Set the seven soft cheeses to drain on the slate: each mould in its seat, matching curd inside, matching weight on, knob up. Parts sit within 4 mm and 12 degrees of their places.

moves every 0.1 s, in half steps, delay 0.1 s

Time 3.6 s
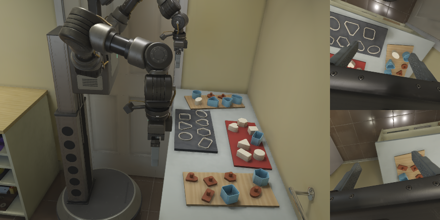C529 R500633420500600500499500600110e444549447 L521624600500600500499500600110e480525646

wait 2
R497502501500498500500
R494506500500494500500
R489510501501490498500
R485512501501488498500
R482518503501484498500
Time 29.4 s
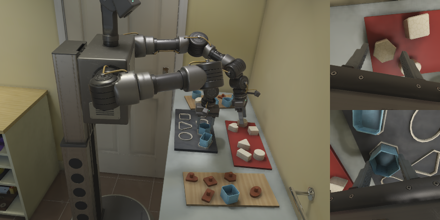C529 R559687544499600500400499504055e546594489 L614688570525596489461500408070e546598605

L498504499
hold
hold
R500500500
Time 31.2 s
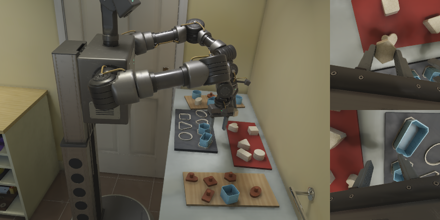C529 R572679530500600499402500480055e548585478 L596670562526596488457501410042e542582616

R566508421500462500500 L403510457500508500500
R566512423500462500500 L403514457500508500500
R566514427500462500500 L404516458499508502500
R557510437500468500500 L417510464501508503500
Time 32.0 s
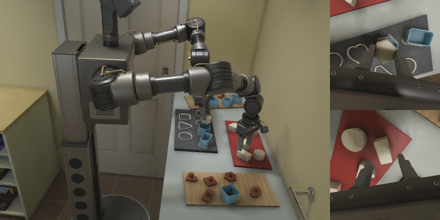C529 R598682500500600500425500434055e550589467 L559673546524596486448501415042e543581611

hold
L500498500
hold
hold
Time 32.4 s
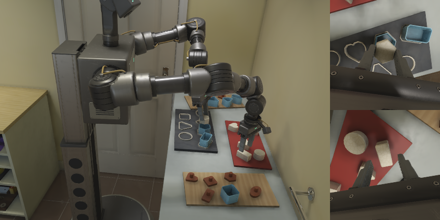C529 R598682499499600500426499433055e550589467 L557673545524596486447501415042e543580610

R500500500501500498500 L503504497499500502500
R502502501 L506508496
R503506499 L508506494499502502500
R500510500 L508502494499502502500
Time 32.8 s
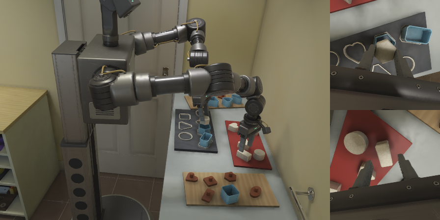C529 R599682499500600500426500433055e550589466 L558673545523596486447500415042e543581610

R500512500 L504510495
R500514500 L501522498
R500516500 L500530500
R500516500 L500532500
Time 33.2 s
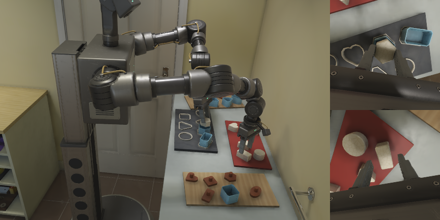C529 R599685499500600500426500433055e550591467 L559676544522596485446499416042e544584609

R500516500 L500528500
R500514500 L498520499
R498508499 L498512499
R498504499500502500472 L500504500500500500514
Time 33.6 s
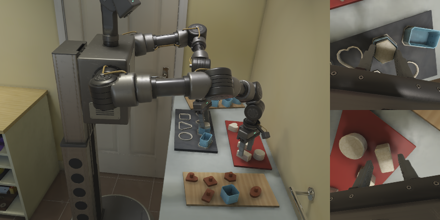C529 R599688499500600500426500433055e550594467 L559682544522596485446499416042e545588609

R500504500
L498500499
hold
hold
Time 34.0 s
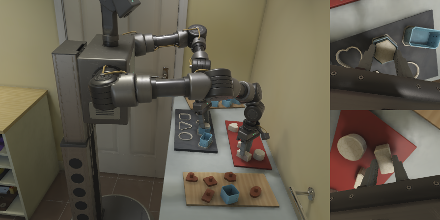C529 R599689499500600500425500434030e550594467 L559683544522596485447499416042e545589609

hold
hold
hold
hold
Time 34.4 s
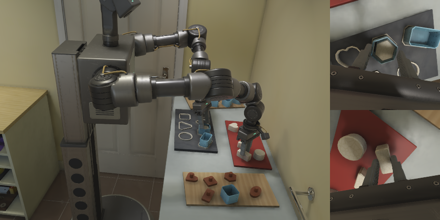C529 R599689499500600500425500434027e550594467 L559683544522596485446499416056e545589609

R495490503500502500500 L503492505500498500500
R488476504500506500500 L508482513
R480450508500514500500 L514472528502494501500
R472430514500522500500 L522468543503490503500
R464424520500530500500 L532476563504484506500
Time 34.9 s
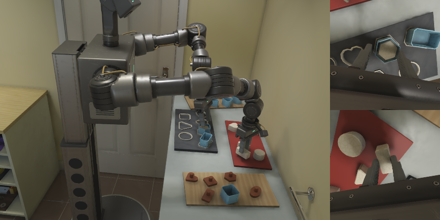C529 R597684500500600500422500437027e550591465 L561679546522597486448500414056e544587611

R459432522500534500500 L541488579504480506510e483486551
R456456523500536500500 L549498588504478508500e482490549
R456476523500538500500 L551500593504476508500
R455492523499538502500 L551500595504476508500
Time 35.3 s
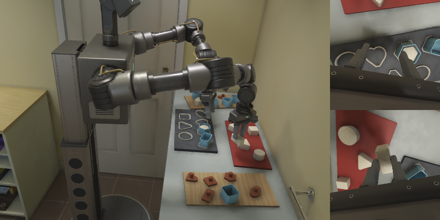C529 R589670504501600500409501458027e549582461 L569676562519598492460500408066e540583621

R455496523499538502500e498490499 L551500595502476507500
R455500523500538500500e497486501 L551500595501476509500
R454500525502538501500e497488501 L552500597503476509500
R454500525502538501500e497488503 L551500595503476509500
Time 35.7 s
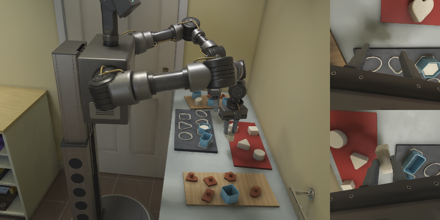C529 R579669509501600500401501484027e548580460 L580676582514599496477499403066e537584630

R455500523500538500500e497490509 L551502593502476507500
R455504523499540502500e499498508 L551504595502476507500
R454508525499540502500 L551510595501476509500
R455512523500538500500 L550512590501476509500
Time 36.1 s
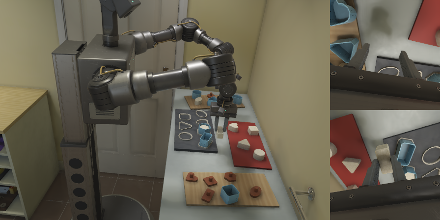C529 R570670514501600500401501512027e548579461 L591677602508600499494500400066e536586632

R457514522502536501500e501506509 L549516588502476507500
R463512517502532501500e497494514 L543510575500480506500
R470504515500526500500e497492516 L532504561501484504500
R477500511500518500500 L524500542501490503500
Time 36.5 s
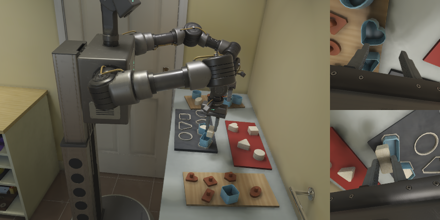C529 R561673519501600500407500537027e548580463 L601680620501600500511499401066e540591625

R487498508500510500500 L515500526501494503500
L507498511
R498500499
L500500500
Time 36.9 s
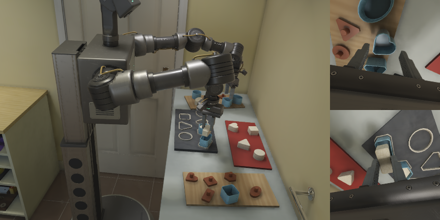C529 R558673521501600500411501545027e548580465 L604679626499600500516500401066e543596618

hold
hold
hold
R503504499501500503500 L498502499501498498500
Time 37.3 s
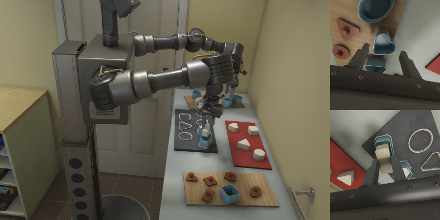C529 R558673520501600500411501545027e548580465 L604680626499600500516500401066e543596618

R503508499 L498508499501496498500
R500518500 L498516499
R499526502 L498522499
R500532500 L500528500
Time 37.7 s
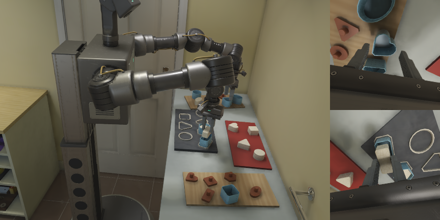C529 R558675520500600500411499545027e548581465 L604682626500600500518500402066e543596619

R500532500 L500530500
R498530499 L500526500
R500524500 L500518500
R500512500 L500510500
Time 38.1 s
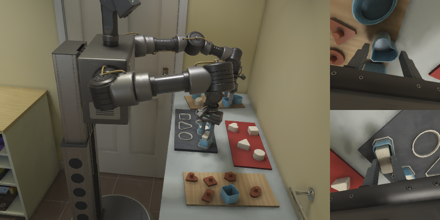C529 R558682520500600500411499545027e549586466 L604688626500600500518500402066e543600619

R498506499 L498506499
hold
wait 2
R500498500500500500513 L500498500500500500488
hold
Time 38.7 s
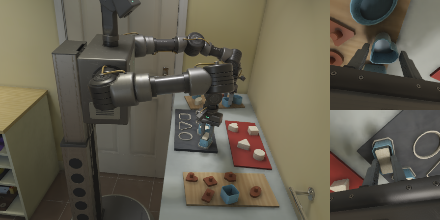C529 R558683520500600500411500545027e550588466 L604689626500600500518500402066e543602619

hold
hold
hold
hold
R500498500 L500494500
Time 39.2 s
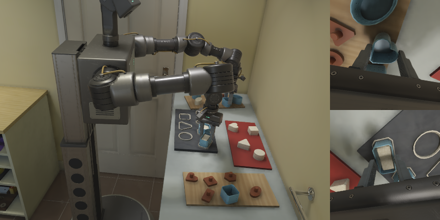C529 R558683520500600500411499545040e549588466 L604689626500600500518500402055e543602618

R501492498 L500484500
R503484492 L497466497
R505474485 L492446491500498500500
R508472471500496500500 L486440479500494500500
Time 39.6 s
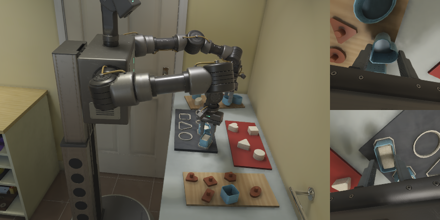C529 R558681520500600500411499545040e549587465 L604684626500600500518500402055e543599619

R513478456500494500500e496474461 L474446464500490500500
R517488442500494500500 L459466444500488500500
R523494432500492500500 L447484430500484500500
R528498423500490500485 L441494417498482499500e480476535
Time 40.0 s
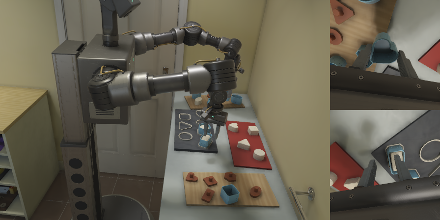C529 R561677510500600500409500542040e549582457 L597675617501600501525500403055e539589627

R530502417500490500500 L438498412497480501500e488478517
R528506415500490500500 L435500411499480502500e494484506
R526510414500490500500 L433502408499480502500e499488496
R528516416500490500500 L435508409499480502500e505488485
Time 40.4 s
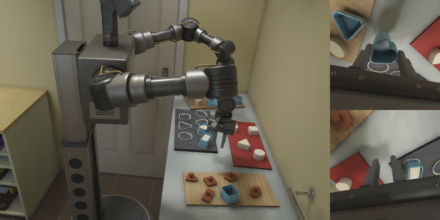C529 R567677495500600500407499536025e547581443 L586674601501600500537500407055e536585632

R527522418500490500500 L437518412499480502500e512502477
R526522422500490500500 L438524414499480502500e514514475
R525516424498490499500 L438526414498480499500e518518466
R523508436498492499500 L444520422498482499500
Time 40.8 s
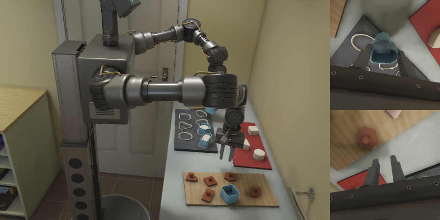C529 R573682475499600501404499528025e544583431 L571678580501600500552500414055e538585627

R518502447500494500500 L451512433499484502500
R513500462500496500500 L463504452499488502500
R508500477 L477500469500492500500
R504500489 L488500485
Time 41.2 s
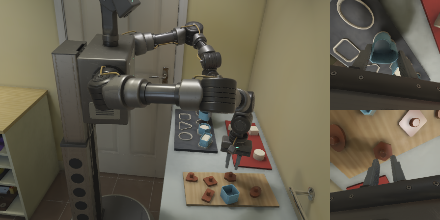C529 R576683465499600500403499524025e542584424 L562680568501600500560500420055e541588620

L496500494
hold
hold
R500504500501502498500 L499504502499500502500
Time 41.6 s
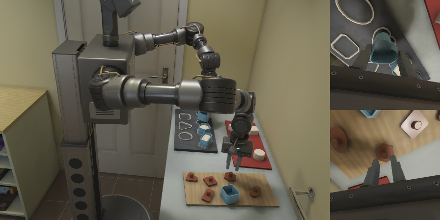C529 R577683464499600500403499524025e542584423 L561680566501600500561500421055e542588619

R500512500501506498500 L499510504499498504500
R500524500 L499518504
R500532500 L499526502
R500532500 L500528500
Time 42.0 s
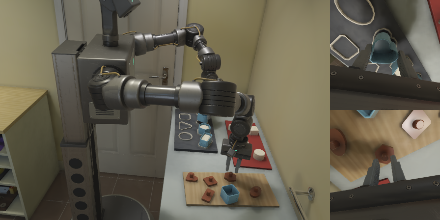C529 R577686464500600500403500526025e542586423 L560683567499600500562500421055e542590619

R500530500 L500524500
R500518500 L500514500
R499508502 L498506499
hold
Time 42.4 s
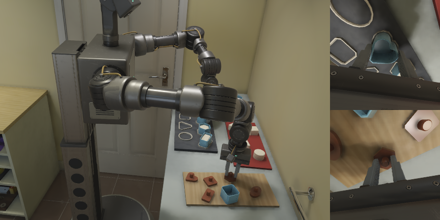C529 R577691464500600500403500526025e543590424 L561687567499600500562501421055e543593619

hold
R498500499498500499488 L500500500500500500510
hold
hold
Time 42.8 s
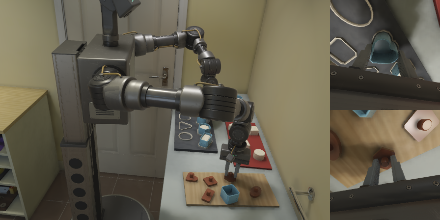C529 R577692464500600500403500526025e543590424 L560687567499600500562500421059e543593619

hold
R500496500500500500497 L500498500
R499488508e501486509 L500488500
R496476520 L499476502
